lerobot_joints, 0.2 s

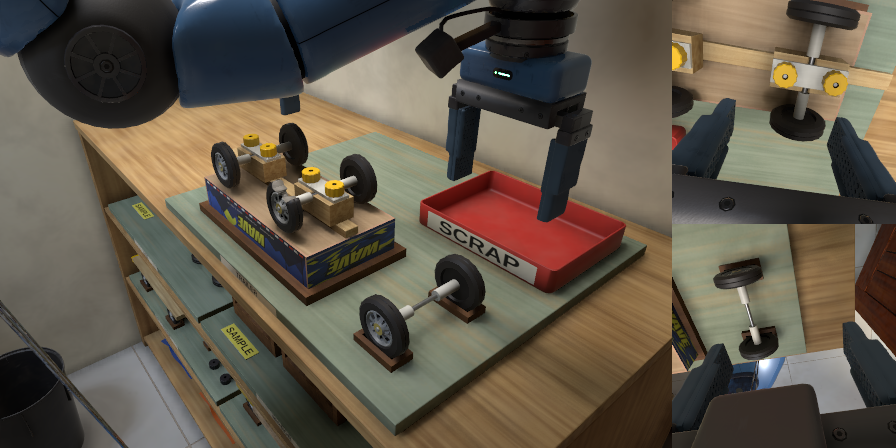R joints 15 25 84 0 -109 -17, 562 -345 1025, 0 1 -100, 4 -100 -1, 94. L joints -19 22 86 0 -108 20, 539 58 1016, 1 1 -100, -2 100 1, 77. Torso joints 831. Base. Camera 190 -615 1248, 48 71 -52, 82 -57 -3
{"right_j1.pos": 15.2, "right_j2.pos": 25.0, "right_j3.pos": 83.8, "right_j4.pos": 0.4, "right_j5.pos": -108.9, "right_j6.pos": -17.2, "right_grip.pos": 100, "left_j1.pos": -19.1, "left_j2.pos": 22.3, "left_j3.pos": 86.2, "left_j4.pos": -0.5, "left_j5.pos": -108.4, "left_j6.pos": 20.3, "left_grip.pos": 82, "t1.pos": 830.6, "forward.pos": 0.0, "left.pos": 0.0, "turn_left.pos": 0.0}

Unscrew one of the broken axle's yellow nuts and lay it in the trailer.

{"right_j1.pos": 15.1, "right_j2.pos": 25.0, "right_j3.pos": 83.9, "right_j4.pos": 0.2, "right_j5.pos": -109.0, "right_j6.pos": -17.1, "right_grip.pos": 100, "left_j1.pos": -24.4, "left_j2.pos": 24.7, "left_j3.pos": 81.9, "left_j4.pos": 0.1, "left_j5.pos": -106.4, "left_j6.pos": 26.2, "left_grip.pos": 79, "t1.pos": 830.7, "forward.pos": -0.1, "left.pos": 0.0, "turn_left.pos": 0.0}
